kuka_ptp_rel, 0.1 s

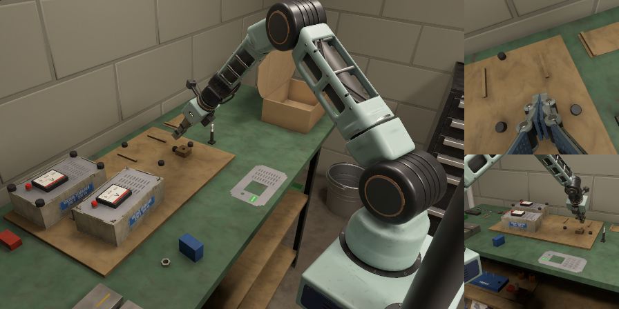R joints 11 51 -5 84 64 20 100, 752 -113 81, 60 11 -79, 17 -98 0, 0. Torso joints 398. Base. Camera -85 584 691, 55 -64 -53, -74 -67 5

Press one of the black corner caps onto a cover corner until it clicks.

PTP_REL {A1 0.35, A2 0.96, A3 0.73, A4 -0.51, A5 0.49, A6 -0.66, A7 -0.80}
